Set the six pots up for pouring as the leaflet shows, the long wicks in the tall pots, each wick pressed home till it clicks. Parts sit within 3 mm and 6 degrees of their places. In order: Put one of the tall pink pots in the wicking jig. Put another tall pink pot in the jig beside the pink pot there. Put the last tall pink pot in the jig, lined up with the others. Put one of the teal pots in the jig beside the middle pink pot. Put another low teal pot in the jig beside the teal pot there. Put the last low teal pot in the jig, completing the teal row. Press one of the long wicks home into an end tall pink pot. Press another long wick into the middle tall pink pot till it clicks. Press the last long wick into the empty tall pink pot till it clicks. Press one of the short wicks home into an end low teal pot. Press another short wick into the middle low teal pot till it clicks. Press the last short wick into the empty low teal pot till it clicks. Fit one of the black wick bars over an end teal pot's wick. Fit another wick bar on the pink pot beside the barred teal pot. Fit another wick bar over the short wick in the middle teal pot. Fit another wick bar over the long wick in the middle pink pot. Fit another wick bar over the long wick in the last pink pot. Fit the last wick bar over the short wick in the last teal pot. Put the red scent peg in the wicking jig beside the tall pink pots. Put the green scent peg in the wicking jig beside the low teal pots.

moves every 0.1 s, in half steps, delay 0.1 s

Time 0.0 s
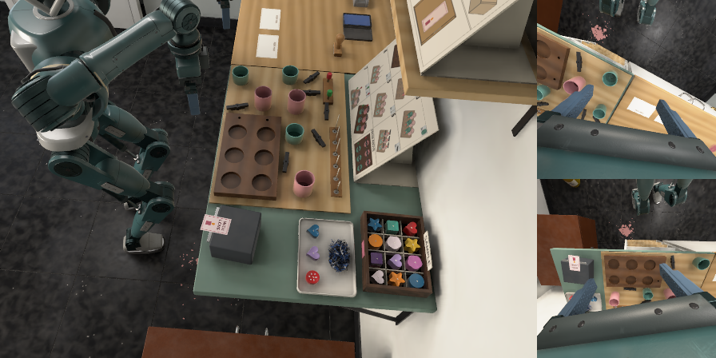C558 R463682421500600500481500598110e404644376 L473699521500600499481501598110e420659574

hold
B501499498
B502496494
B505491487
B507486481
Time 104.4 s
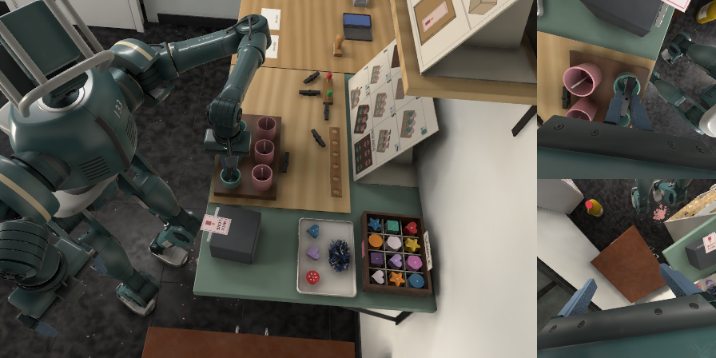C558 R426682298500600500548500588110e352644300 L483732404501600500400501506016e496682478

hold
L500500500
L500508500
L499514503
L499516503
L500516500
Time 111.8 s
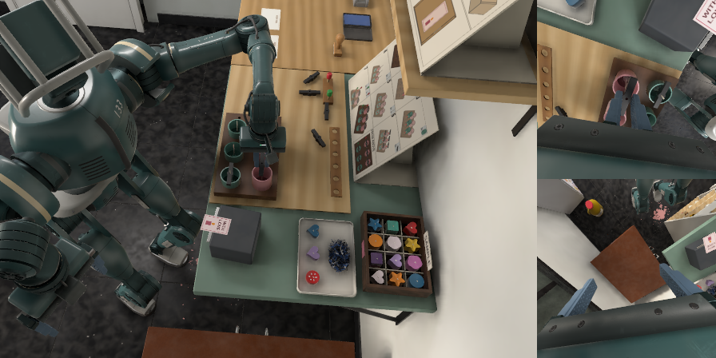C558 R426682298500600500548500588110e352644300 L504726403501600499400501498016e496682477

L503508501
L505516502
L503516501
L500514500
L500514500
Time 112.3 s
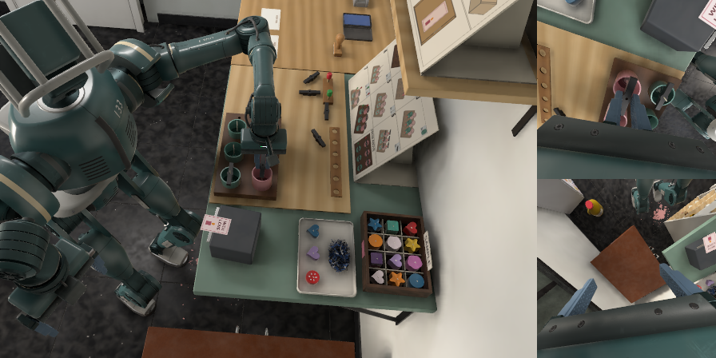C558 R426682298500600500548500588110e352644300 L505729403500600499400500498016e497683478

L500516500
L500516500
L500514500
L500514500
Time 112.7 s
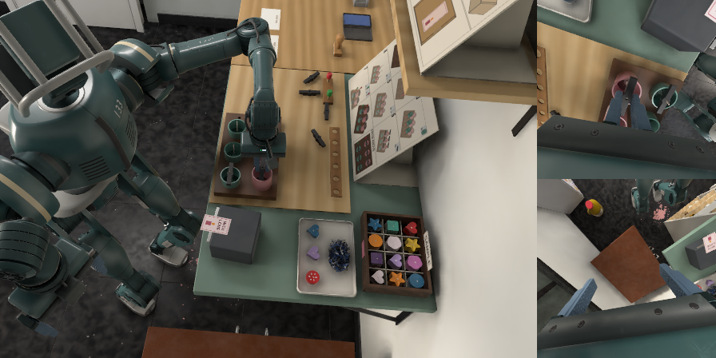C558 R426682298500600500548500588110e352644300 L505732403501600499400501498016e497685478

L500514500
L500512500
L500512500
hold
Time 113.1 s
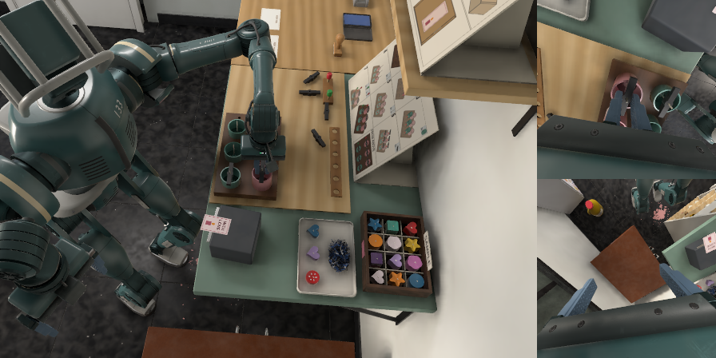C558 R426682298500600500548500588110e352644300 L505735403501600499400501498016e497686478

hold
hold
L500500500500500500510
L500500500500500500506
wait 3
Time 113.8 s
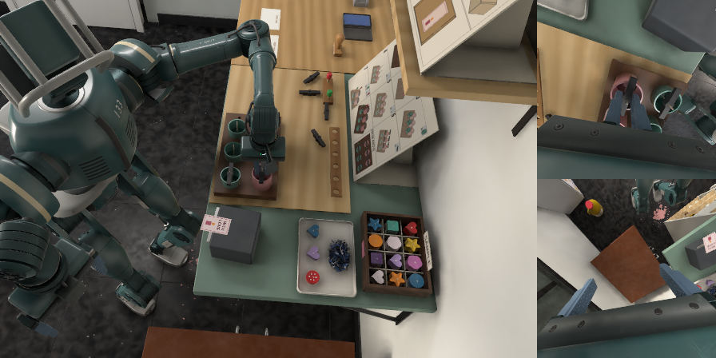C558 R426683298500600500548500588110e352644300 L505736403501600499400501498016e497686478

hold
L500494500
L500480500
L504464505500504500500e496478502
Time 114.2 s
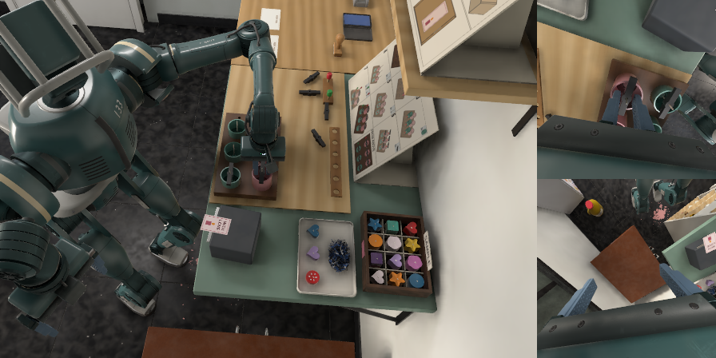C558 R426682298500600500548500588110e352644300 L505736403501600499400501498022e497686478

L509454516500512500500
L515458535500520500508
L524474555501528502500
L530490570501534502500
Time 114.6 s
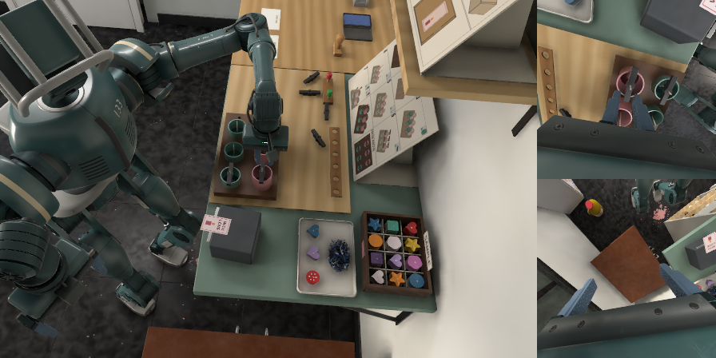C558 R426683298500600500548500588110e352644300 L506727407501600499400501507022e495683481

L532498575500536500500
L532504575502536499500
L532508575502536499500
L533510573500534500500
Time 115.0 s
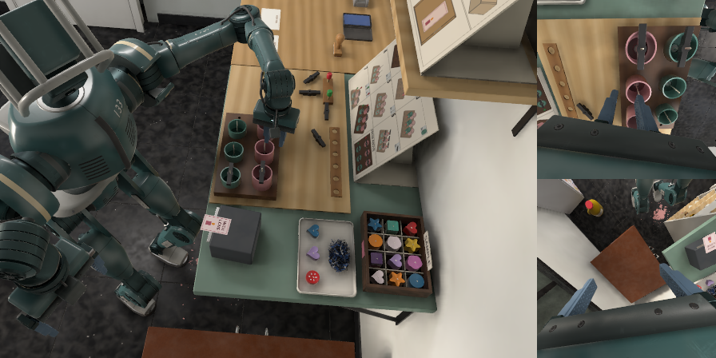C558 R426682298500600500548500588110e352644300 L513726423500600499406501533030e490686494

L534512575500534500500
L532514575500536500500
L532514573500536500500
L532514573502536499500
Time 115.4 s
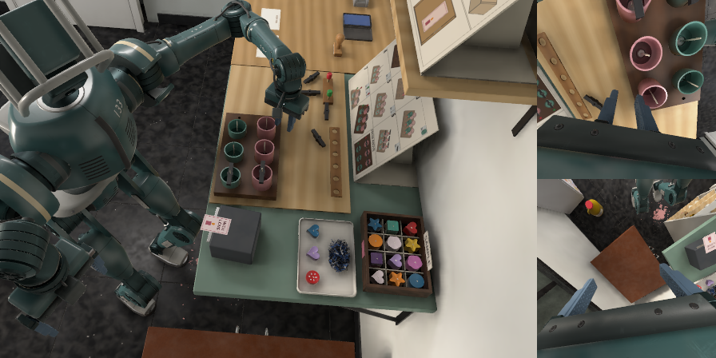C558 R426682298500600500548500588110e352644300 L521728440501600499418501557030e484690504

L532516573502534499500
L532518573500534500500
L533518573500536500500
L533518573502536499500
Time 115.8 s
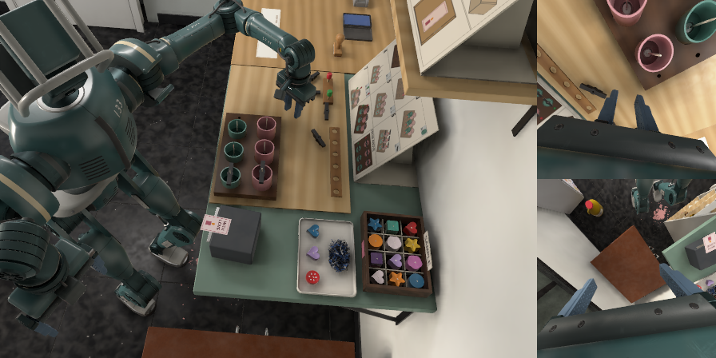C558 R426682298500600500548500588110e352644300 L527732456501600499435501576030e478692511

L532520573502536499500
L532520573500536500500
L532522573500536500500
L531524572502536499500
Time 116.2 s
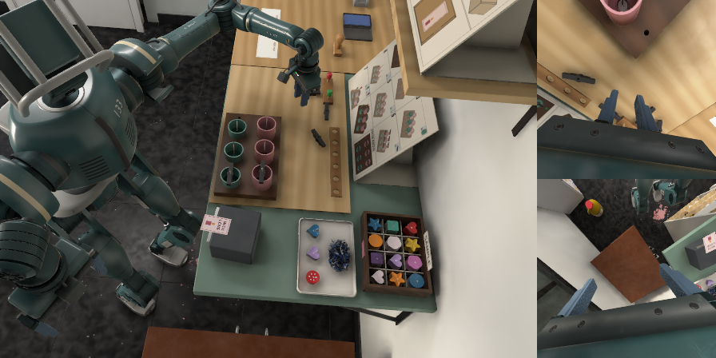C558 R426682298500600500548500588110e352644300 L534736472501600499458501591030e473694515

L533524571502536499500
L531524567500534500500
L527524562500530500500
L521522550502526499500
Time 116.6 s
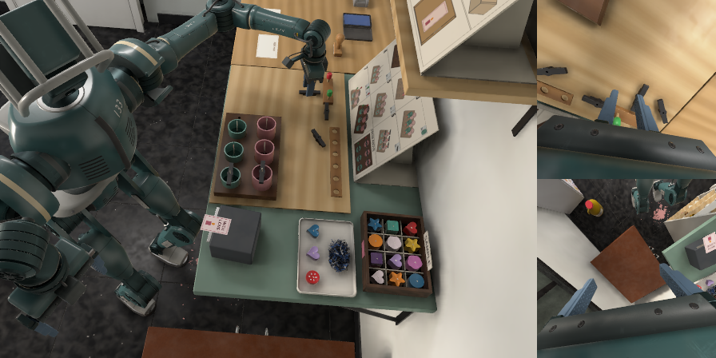C558 R426682298500600500548500588110e352644300 L541742488500600499484501599030e472695517

L513518531502518499500
L507512517500510500500
hold
hold
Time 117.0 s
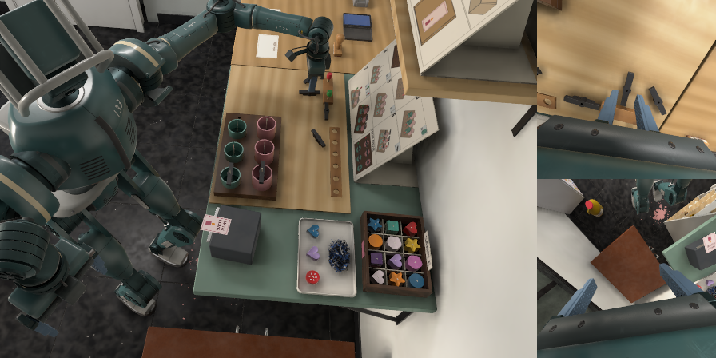C558 R426682298500600500548500588110e352644300 L545746496501600499498501600030e472696517

hold
hold
L500508500
L500518500
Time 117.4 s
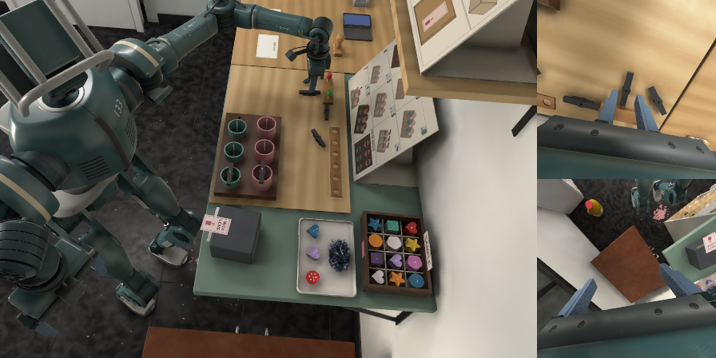C558 R426682298500600500548500588110e352644300 L545746496501600499499501600030e472696517

L500526500
L499530498
L499524498
L500514500
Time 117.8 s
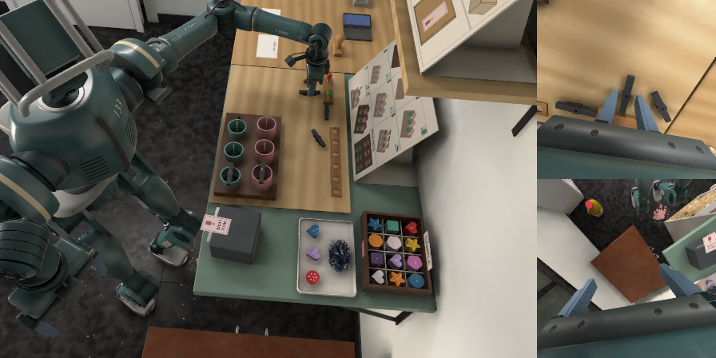C558 R426682298500600500548500588110e352644300 L544752496500600499498501600030e472697517

L500508500
hold
hold
L500500500500500500480
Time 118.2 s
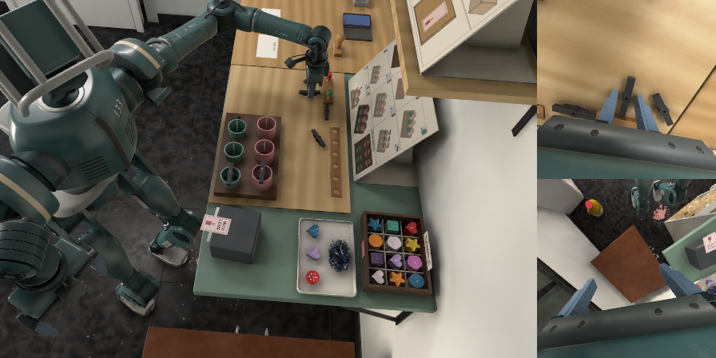C558 R426682298500600500548500588110e352644300 L545753496501600499498501600030e472697517

hold
hold
hold
L500496500
